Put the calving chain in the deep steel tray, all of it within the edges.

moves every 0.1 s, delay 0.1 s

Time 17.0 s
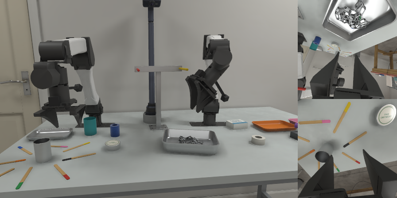C511 R428554408502600499600498499075 L539544425433572480530502405040

done
